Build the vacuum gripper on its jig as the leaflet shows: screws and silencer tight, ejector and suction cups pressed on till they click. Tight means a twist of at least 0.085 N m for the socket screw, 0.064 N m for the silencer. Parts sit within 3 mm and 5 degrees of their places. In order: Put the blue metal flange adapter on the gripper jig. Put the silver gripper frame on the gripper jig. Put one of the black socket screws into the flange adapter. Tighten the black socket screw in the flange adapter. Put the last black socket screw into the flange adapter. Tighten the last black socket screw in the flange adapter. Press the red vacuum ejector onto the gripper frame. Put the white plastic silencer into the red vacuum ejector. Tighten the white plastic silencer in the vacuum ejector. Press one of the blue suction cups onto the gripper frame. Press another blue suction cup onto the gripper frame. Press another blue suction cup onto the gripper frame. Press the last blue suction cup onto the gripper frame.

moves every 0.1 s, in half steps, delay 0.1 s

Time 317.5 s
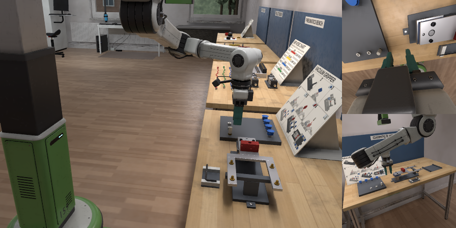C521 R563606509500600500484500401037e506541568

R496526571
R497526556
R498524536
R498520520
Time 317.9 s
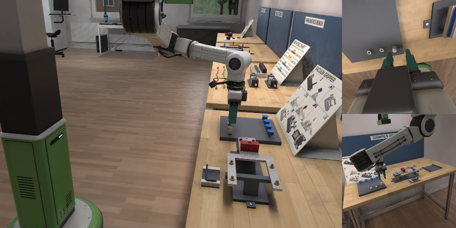C521 R563611524500600499483499401037e495541571

R501510508
hold
R500500500
hold
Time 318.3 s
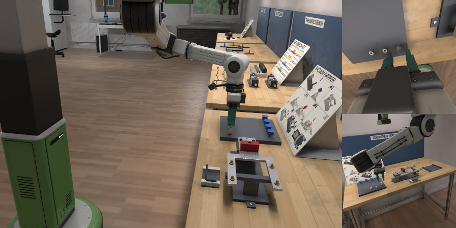C521 R563614528500600500483500401037e493542571

R498502499
R500516497e504502498
R500532497
R500538500
R500536500
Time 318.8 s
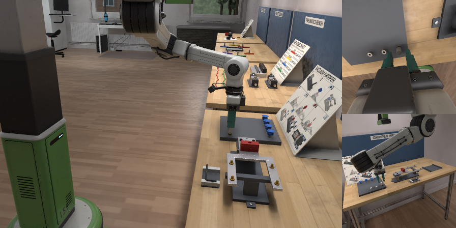C521 R563618528500600500483500401037e494543571

R500526500
R500516500501500498463
hold
R500502500500500500500
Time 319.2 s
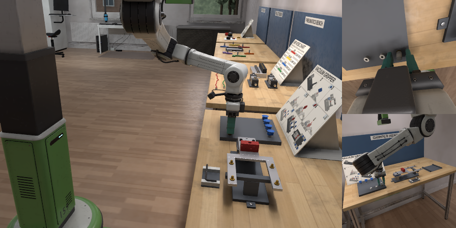C521 R563624528500600500483500401037e494546569

R500500500
hold
hold
hold
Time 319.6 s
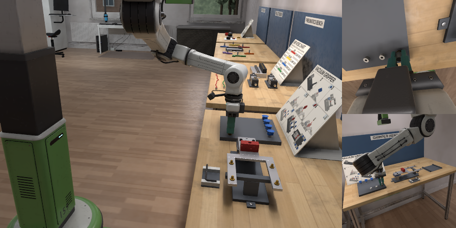C521 R563624528500600500483500401015e494546569

hold
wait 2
R500484500
R500468497500496500500
R500458476500476500500
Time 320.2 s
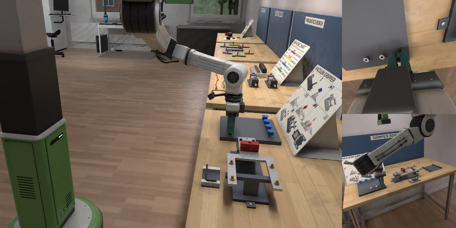C521 R563623528500600500483500401013e494546569

R502458452500452500500
R505456427500428500500e533524484
R504456410499412502500e545536473
R504454395499408502500
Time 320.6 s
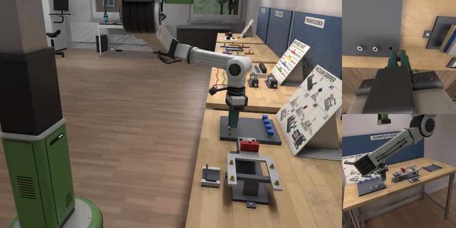C521 R563614518501600500516500401013e497548568

R504454386500408500500
R505456382500408500500
R505460382500408500500e581552425
R505464388500406500500e578550417
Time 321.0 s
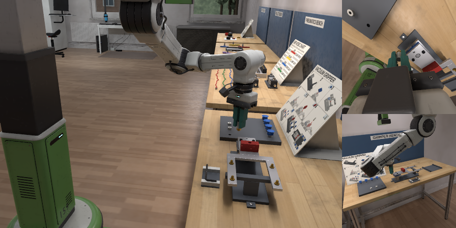C521 R564604495500600500575500433013e511559557

R506470393500406500500e569548412
R504480408500418500500e563526428
R502488425500434500500e558496455
R502498446498460499500e542486476
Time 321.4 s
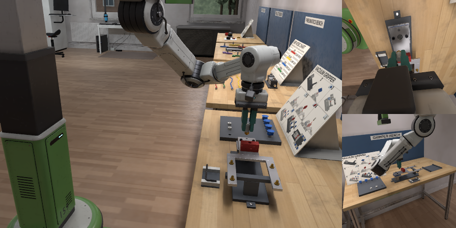C521 R565598472500600500600500493013e526568539

R501506466e525488487
R500506484e511492496
R500502494500500500500
hold
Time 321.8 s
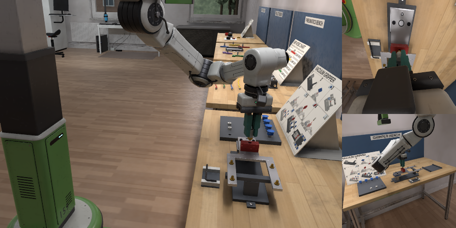C521 R565598464500600500599500511013e533565536

R500500500
hold
hold
R500504500e502494504
R502508501e503488508
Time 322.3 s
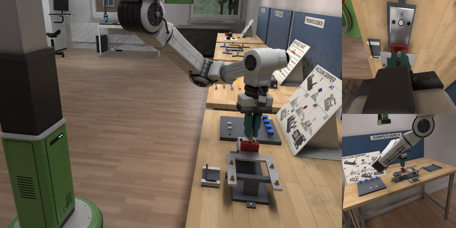C521 R565598464500600500599500511013e533565536

R502510501e504486511
R500510500e505488510
R500506500e502494507
R500504500500508500500e502494504
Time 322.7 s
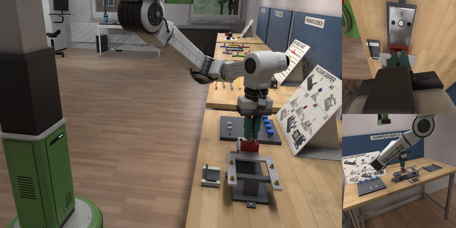C521 R565601464500600500599500511013e534563538

R500504500500548500500e509478511
R500504500500594500500
R500504500500616500500e524450518
R500504500500620500500
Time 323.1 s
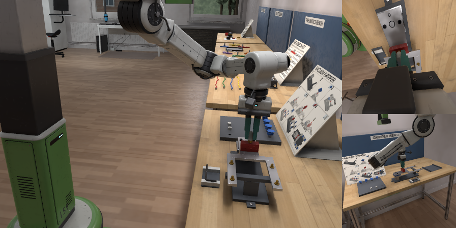C521 R565601464500600500594500466013e536558540

R500504500500620500500e525446514
R500504500500620500500
R500504500500620500500
R500504500500618500500e520452504
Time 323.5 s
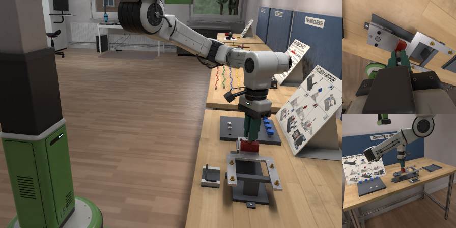C521 R565601464500600499533500406013e541546543

R500504500501616498500
R500504500501612498500e513470501
R500504500500612500500
R500504500500616500500
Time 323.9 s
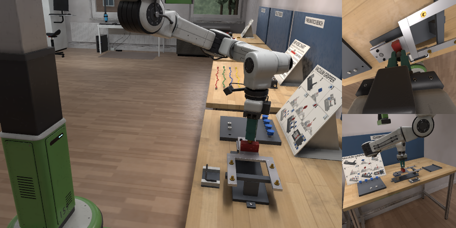C521 R565601464500600500452500412013e545538544

R500504500501620498500
R500504500501622498500
R500504500500620500500e515460498
R500504500500620500500
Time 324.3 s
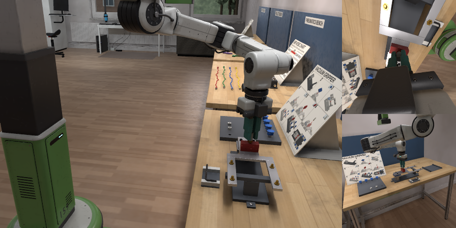C521 R565601464500600500404500470013e548531544

R500504500501620498500
R500504500500620500500e511468496
R500504500500618500500
R500504500498616499500
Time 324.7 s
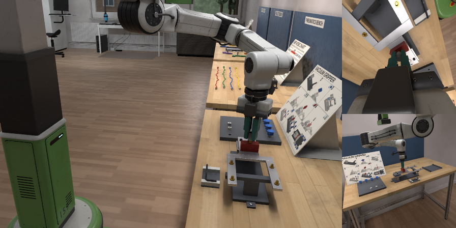C521 R565601464500600500423500564013e551523543

R500504500500616500500e497512500
R500504500500614500500
R500504500498614499500
R500504500498614499500e500496500
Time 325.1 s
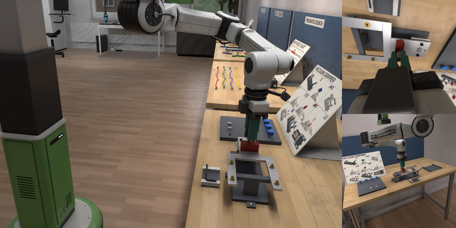C521 R565601464500600500496500600013e551521542

R501504498500590500500
R501504498500546500500
hold
R500504500
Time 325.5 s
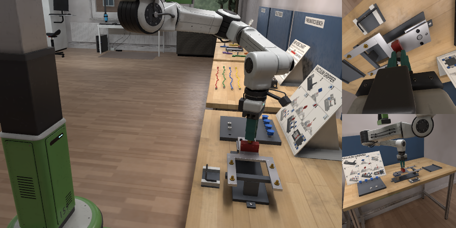C521 R565601464500600500546500589013e552520542

hold
R500504500500500500514
R500504500500500500509
hold
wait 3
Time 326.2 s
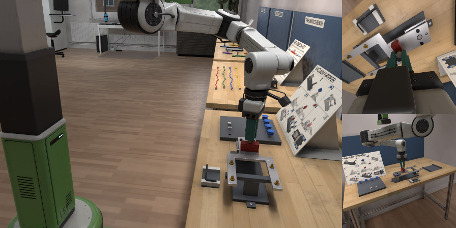C521 R565601464500600500546500589021e552520542

R500498500500474500500
R500498500500426500500
R500498500500394500500
R500498500500384500500
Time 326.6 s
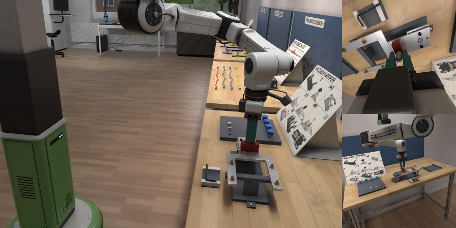C521 R565601464500600500522500597022e551522542

R500498500500382500500
R498498499500380500500
R498500499500382500500e489534501
R500500500500382500500
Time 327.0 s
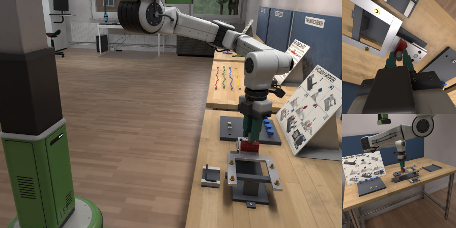C521 R565601464500600500439500580022e548531544

R500500500500382500500
R500500500502382501500
R500500500502380501500
R500500500500380500500e484540494
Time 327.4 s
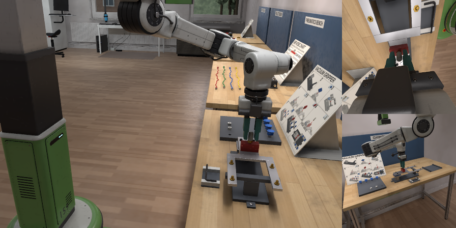C521 R565601464500600499400500504022e544539544

R500500500500382500500
R500500500500382500500
R497500500502382501500
R499500502502382501500
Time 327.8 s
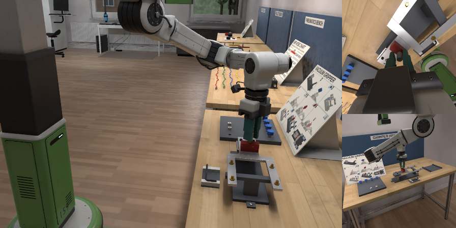C521 R565601464500600499434500425022e540549543

R500500500500382500500e478548483
R500500500501382498500
R498498499501382498500
R498500499500382500500e473554471
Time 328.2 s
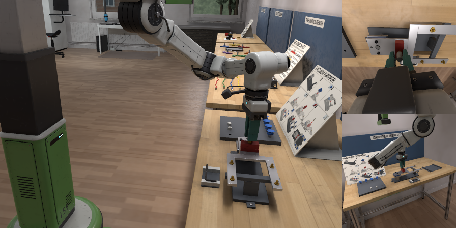C521 R565601464500600500515500401022e535560539

R500500500500382500500
R500500500500382500500e477544472
R500500500500382500500e488522484
R500500500500382500500e497504495
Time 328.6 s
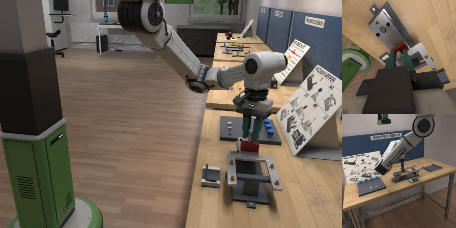C521 R565601464500600500580500440022e529571533

R500500500500408500478e500500500
R500500500500454500500
hold
hold
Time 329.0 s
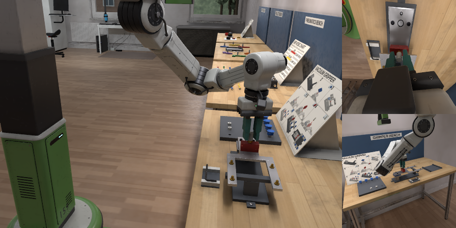C521 R565601464500600500599500511022e529572532

hold
hold
hold
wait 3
R500498500500548500500e514474518
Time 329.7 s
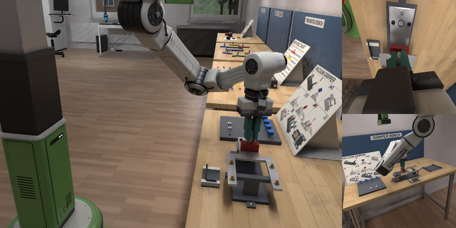C521 R565601464500600500599500511013e528572532

R500498500500598500500
R500500500500618500500e531442535
R500500500500618500500
R500500500500620500500
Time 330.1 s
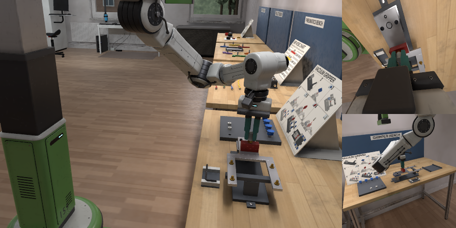C521 R565601464500600500590500456013e533564537

R500500500500620500500e528442522
R500500500500620500500
R500500500500620500500
R500500500500620500500e524446513
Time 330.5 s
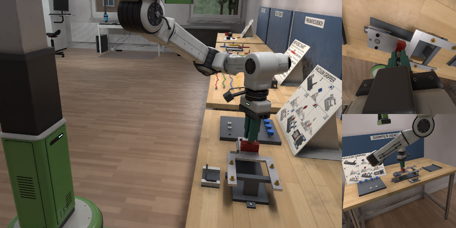C521 R565601464500600500523500403013e539553541

R500500500500620500500
R500500500501620498500
R500500500501620498500
R500500500500620500500e520450504
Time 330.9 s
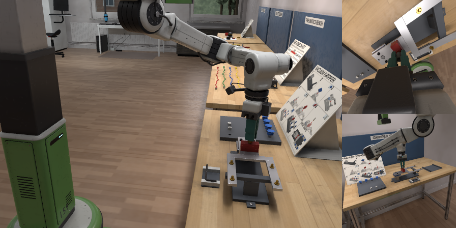C521 R565601464500600500448500414013e543542543

R500500500500618500500
R500500500500618500500
R500500500500618500500
R500500500500618500500e515460498
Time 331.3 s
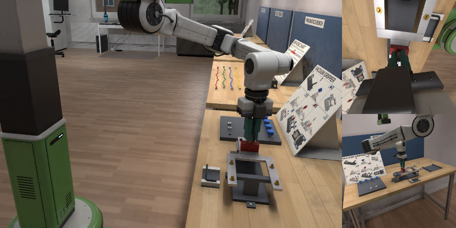C521 R565601464500600500400500497013e547533544

R502500501500618500500
R502500501500620500500
R502500501500620500500e511462499
R500500500500616500500
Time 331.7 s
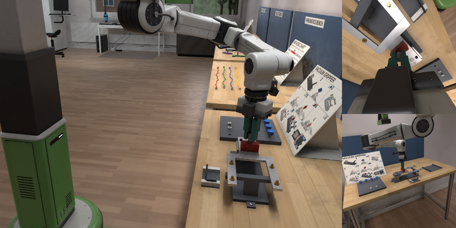C521 R565601464500600500426500567013e550525543

R500500500500614500500e503490500
R500500500498616499500e498502499
R500500500498612499515
R500500500500574500509
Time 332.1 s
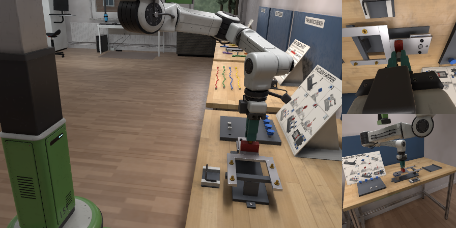C521 R565601464500600500515500599013e551521542

R500500500500528500500
hold
hold
hold
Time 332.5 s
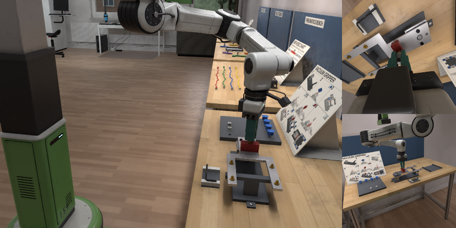C521 R565601464500600500546500589013e552520542

hold
hold
R500498500500496500500
R500498500500456500500
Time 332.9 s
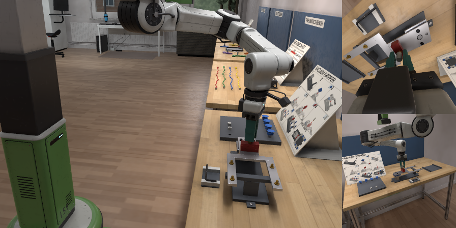C521 R565601464500600500546500589022e552520542

R500498500500410500500
R500500500500386500500
R500500500500382500500
R498500499500382500500e490530502
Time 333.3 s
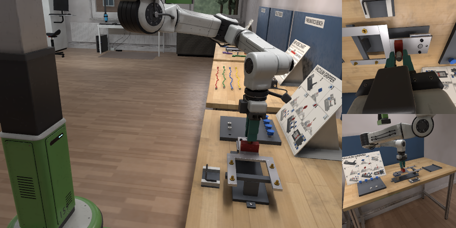C521 R565601464500600500492500600022e550525543

R498500499500382500500
R500500500500382500500
R500500500500382500500
R500498500502382501500e487538499
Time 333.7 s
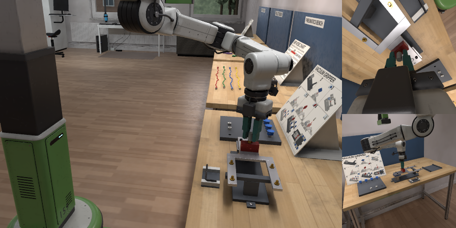C521 R565601464500600499418500558022e547532544

R500500500502380501500
R500500500500380500500
R500500500500382500500
R500498500500382500500e483542493
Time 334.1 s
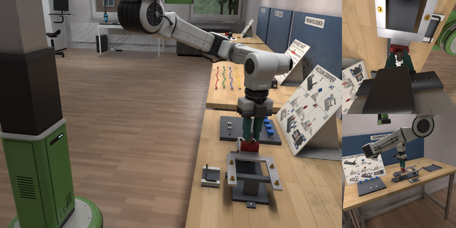C521 R565601464500600500404500473022e543542544

R500500500500382500500
R499500502500382500500
R497500500502382501500e479550484
R498500499502382501500
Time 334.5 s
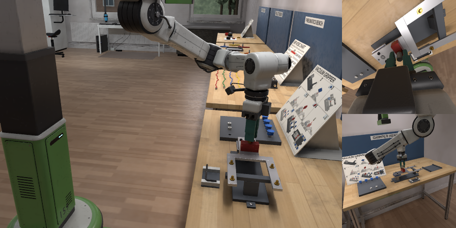C521 R565601464500600499459500409022e538552542

R501500498500382500500
R500500500500382500500e474552478
R498500499500382500500
R498500499501382498500
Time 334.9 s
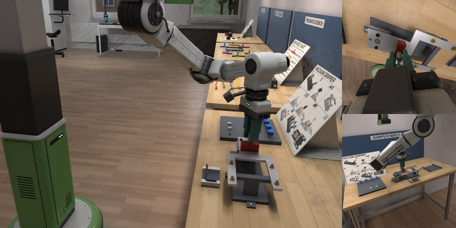C521 R565601464500600500535500406022e533563537

R500498500500380500500e475542470
R500500500500380500500e489520485
R499500502500388500478e498504496
R500500500500426500500
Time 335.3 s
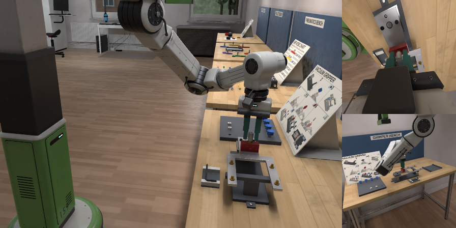C521 R565601464500600500598500479022e528572532

Re500498500
hold
R500498500500500500500
hold
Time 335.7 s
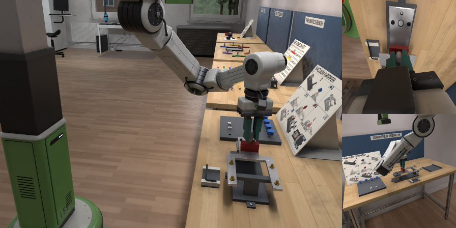C521 R565601464500600500599500511015e528572532

R500500500
hold
hold
R500500500500550500500
R500500500500598500500e526452531
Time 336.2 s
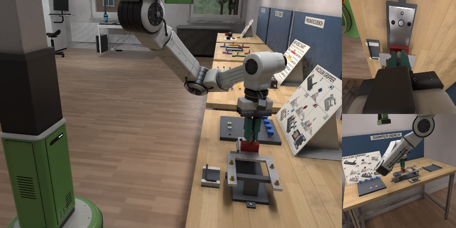C521 R565601464500600500599500511013e528572532

R500500500500616500500
R500500500501618498500
R500500500501620498500e530442526
R500500500500620500500
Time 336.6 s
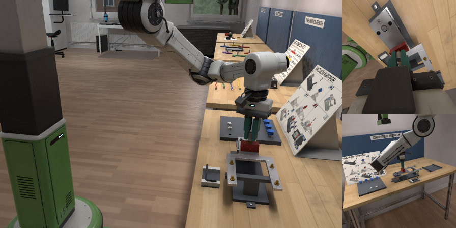C521 R565601464500600500584500446013e534562538

R500500500501618498500
R500500500501618498500e527446515
R500500500500620500500
R500500500500620500500
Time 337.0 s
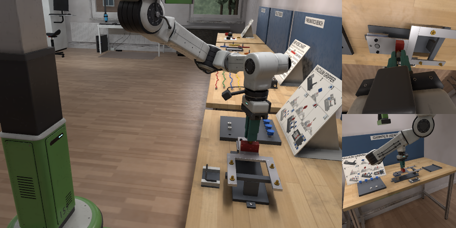C521 R565601464500600500501500400013e540550542

R500500500501618498500e520452507
R500500500500618500500
R500500500500618500500e519454503
R500500500498618499500
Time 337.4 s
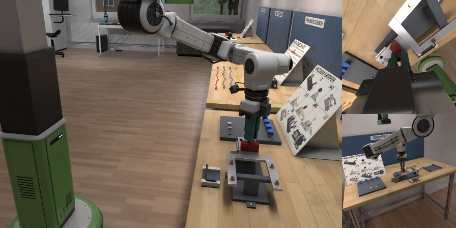C521 R565601464500600500431500428013e544540544

R500500500500618500500e517454502
R500500500500618500500
R500500500500620500500
R500500500500620500500
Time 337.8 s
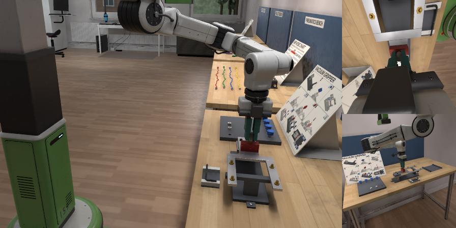C521 R565601464500600500400500508013e548530543

R500500500500618500500e514460496
R500500500498618499500
R500500500500616500500
R500500500500614500500e501498498
